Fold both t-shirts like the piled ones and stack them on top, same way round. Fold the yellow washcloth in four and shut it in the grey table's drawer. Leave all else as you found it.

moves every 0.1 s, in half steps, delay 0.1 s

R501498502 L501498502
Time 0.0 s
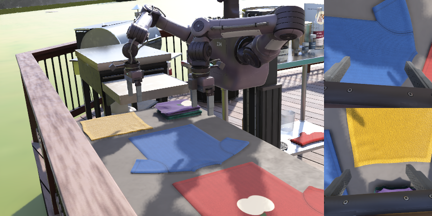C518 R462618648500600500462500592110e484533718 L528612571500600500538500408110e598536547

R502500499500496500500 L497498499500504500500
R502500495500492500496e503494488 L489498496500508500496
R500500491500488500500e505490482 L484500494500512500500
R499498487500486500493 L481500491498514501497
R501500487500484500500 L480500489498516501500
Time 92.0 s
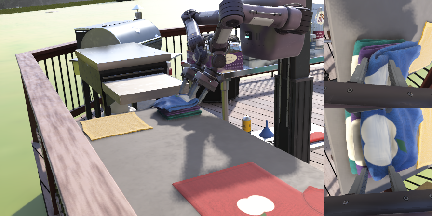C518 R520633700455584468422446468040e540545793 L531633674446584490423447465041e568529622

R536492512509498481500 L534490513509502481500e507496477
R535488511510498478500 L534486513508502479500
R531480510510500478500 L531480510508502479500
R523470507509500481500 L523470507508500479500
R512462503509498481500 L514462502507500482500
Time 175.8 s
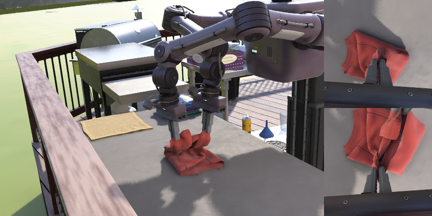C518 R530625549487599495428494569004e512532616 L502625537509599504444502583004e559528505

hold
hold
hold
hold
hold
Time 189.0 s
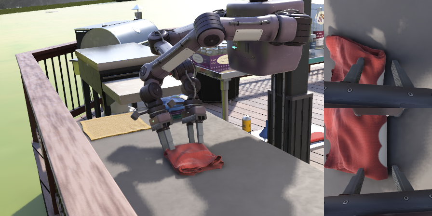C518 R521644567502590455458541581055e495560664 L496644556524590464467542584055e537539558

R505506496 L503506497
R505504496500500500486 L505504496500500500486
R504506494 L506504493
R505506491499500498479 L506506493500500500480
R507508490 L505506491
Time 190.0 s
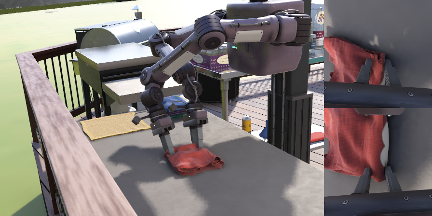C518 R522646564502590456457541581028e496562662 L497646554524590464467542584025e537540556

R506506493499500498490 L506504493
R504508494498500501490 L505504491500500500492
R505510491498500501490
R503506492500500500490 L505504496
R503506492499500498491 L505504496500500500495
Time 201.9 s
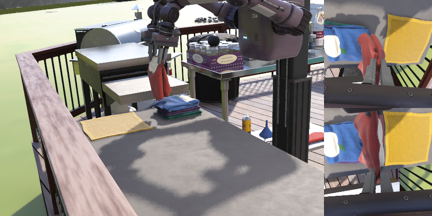C518 R483583685485597481410479461008e533506762 L493583659476597503410479462008e574510618

hold
hold
hold
hold
hold
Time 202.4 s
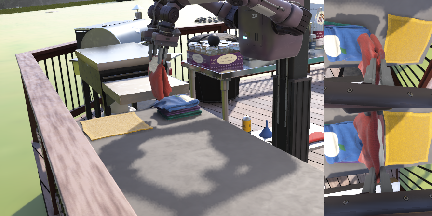C518 R483583685485597481410479461008e533506762 L493583659476597503410479462008e574510618

hold
hold
hold
hold
hold
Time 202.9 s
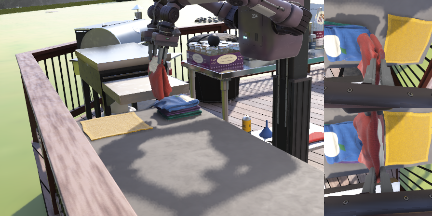C518 R483583685485597481410479461008e533506762 L493583659476597503410479462008e574510618

hold
hold
R502498499499500503500 L502498499499500503500
R499498498498500505500 L501498497498500505500
R498498496498500505500 L500498496498498505500
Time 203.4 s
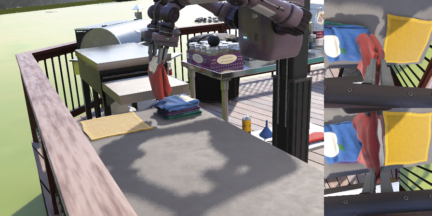C518 R482583685484597480411477462008e533506762 L493583659474597503410477462008e574510617

R499500498498500505500 L500500496498498505500
R499502498498500505500 L500502496498498505500
R499500498499500507500 L500502496499498507500
R501502497499500507500 L500502496499500507500
R500502496497500508500 L500502496497500508500
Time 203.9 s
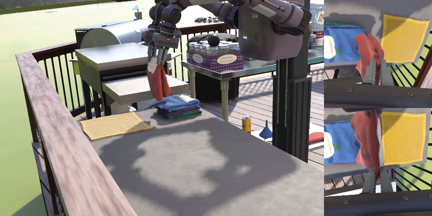C518 R481583684478595479412472462008e533507764 L492583658469595501412472462008e575510615

R501504497497500508500 L501504497497498508500
R500506500497500508500 L502506499497498508500
R499506498497500508500 L501506497497498508500
R501506497497500508500 L503508497498498510500
R502508499496500511500 L503510497498500510500
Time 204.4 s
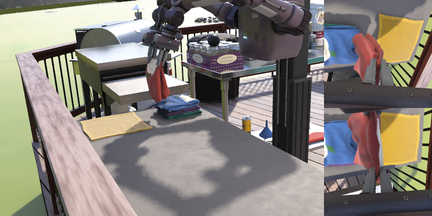C518 R481585684472593476414464464008e533509767 L491585658462592497415464462008e575511613

R504510498496500511500 L504512498496500511500
R504514500496500511500 L504514500495498509500
R505518502496500511500 L506516499495498509500
R508518503496500511500 L509518500496500511500
R512518501497500508500 L512518501496500511500
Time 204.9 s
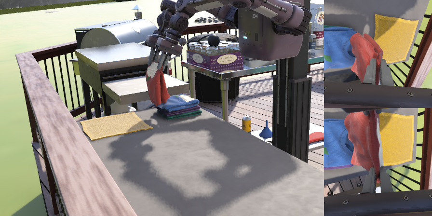C518 R481590684463588472418454465008e533512772 L492590658454589494418455464008e575512611

R517516503497500508500 L517516503498498510500
R520514506497500508500 L522516506499500507500
R523514507497500508500e497524519 L523514507497500508500
R526514508497500508500e497528519 L526514508497500508500
R524514509498502505500e500518515 L526516508498500505500
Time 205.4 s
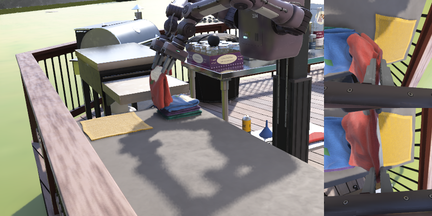C518 R486595686457585469421448467008e534517777 L497595660447585491422448465008e576513610

R524514509498502505500e502510510 L525516507498498505500
R525516507 L525516507
R525516507500500504500 L526516508499500503500
R526516508500500504500 L526514508499500503500
R526516508499500503500 L526514508498500505500e496500506
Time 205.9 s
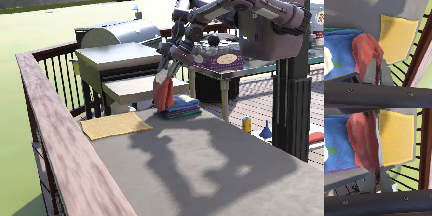C518 R492600688453583469423444468008e535519780 L503600663445583490424445465008e575515610

R526516508497500503500 L526516508e497500508
R526516508 L524516509499500503500
R524514509499500503500 L525514507499500503500
R523512507500500504500 L525514507499500503500
R527514508e498524510 L526514508499500503500
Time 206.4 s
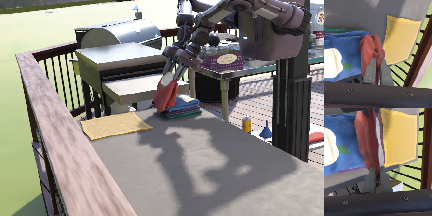C518 R498604691451581468425442469008e536523784 L509604665443581489426443466008e574515611

R526514508499500503500 L526514508499498503500
R524514509499500503500 L526514508499498503500
R524512509499500503500 L526514508500500504500
R523512507499500503500 L525514507
R525514507499500503500e503520512 L522514506499500503500
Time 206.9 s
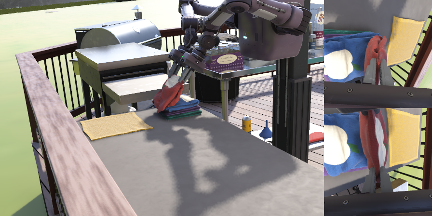C518 R505609694449580467426440470008e536527787 L516609668441580488427441466008e572517613

R523516507499500503500e503524512 L520514506497500503500
R520516506499500503500e502524510 L521514508
R520514506499500503500 L520516506499500503500
R520514506499500503500 L519516505
R518516505 L519516505499498503500
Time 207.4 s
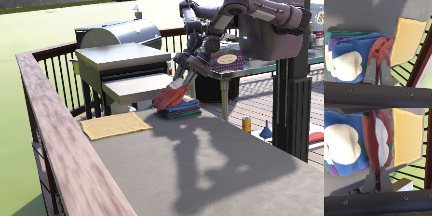C518 R510613696448578466427438471008e537533790 L521613670439578488428439467008e570519617

R517516503499500503500 L517516503499498503500
R515516504500500504500 L515516504499500503500
R513516505 L513516505499500503500
R511516504e504522509 L512516503
R510514502e502524510 L512514501499500503500
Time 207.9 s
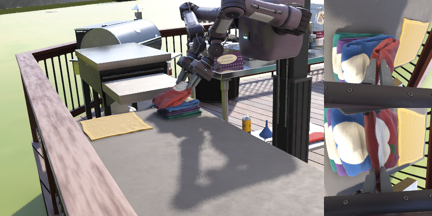C518 R513618697446577466428437471008e538537792 L524618671438577486430437467008e568522621

R510514502499500503500 L509514500
R509514500 L509514500
R507514501 L507514501
R507512501e503516507 L506514499499500503500
R506512499e504518505 L506512499e497504512
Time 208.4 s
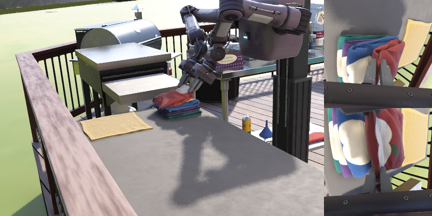C518 R515623698446576465429436471008e539541794 L525623672437576486430436467008e567525623

R504510500499500503500e505512507 L507508501
Re504506505 L504504500
hold
hold
hold
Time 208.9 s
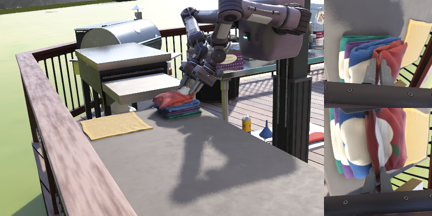C518 R515624698445576465429435471008e540543795 L526624672437576486431436467008e566525624

hold
hold
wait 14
R508506499502500499500 L508506499502500499500
R513512501501500497500 L513512501501500497500
R512510501502500495500 L512510501501500497500
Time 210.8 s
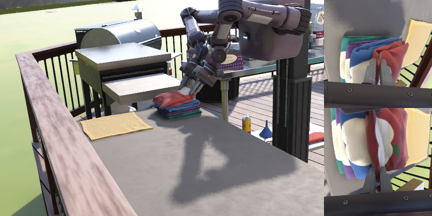C518 R516626698446577465429436471008e540543794 L527626672437577487430437467008e566526624

R510506502502500495510 L510506502503500497511
R507502501503500497500 L509502500502500495500
R507498501503500497522 L506498499500500496523
R507494501502500495500 L507494501502500495500
R509494500503500492517 L510494502503500492533
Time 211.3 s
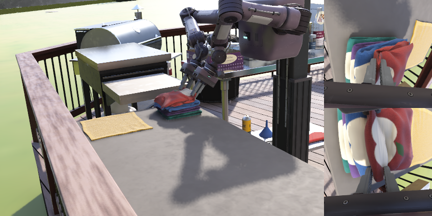C518 R518627699450580467425441470030e538543793 L529626673441580488427441466023e567526622

R514494502504498489500 L514494502506500489500
R519496505507498486500 L520496506507502486500
R526496508510500483500 L526496510507502482500
R531494510509500481500 L531494510508500479500
R533490511508498479500 L532490512509502481500
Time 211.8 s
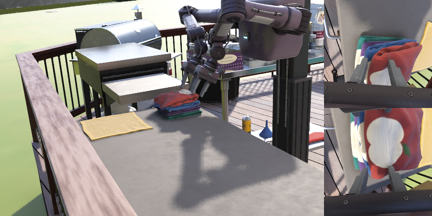C518 R523625701462588472418454466040e536540790 L534625675454589494418455463041e568526616

R533486511508498479500 L532488512509502481500
R529478511509498481500 L531480510508502479500e510492478
R523472507511498480500 L523470507508500479500e513484479
R514464502509500481500 L514462502507500482500
R504456500507500482500 L504456498508502483500
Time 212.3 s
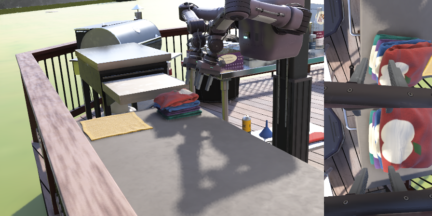C518 R530619704481596479411474462040e536535789 L540619678472596501411475461041e571523610

R494448496506498484500 L494450496506502484500
R488448492506500489500 L487450495505500487500
R490468493504500494500 L489468496
R498488496 L498488496
hold
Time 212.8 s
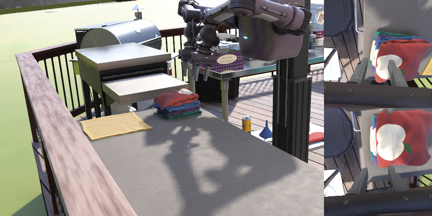C518 R527609703490598483410484460040e535530786 L538609677481598505409484461041e574520607

hold
hold
B506500500
B516500500
B526501500
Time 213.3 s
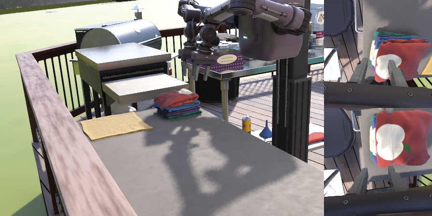C518 R525609702489598483410483460040e532530785 L536609676480598505409484461041e572520605

B535501500
B541501500
B543501500
B542502501
B539501501
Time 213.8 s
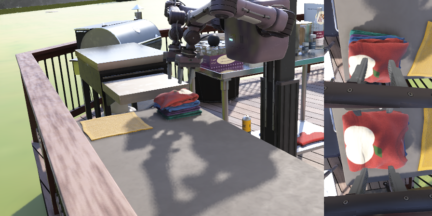C518 R504609692490598483410484460040e512530776 L515609666481598505409484461041e552520596

B533501500
B524501500
B514500500
hold
hold
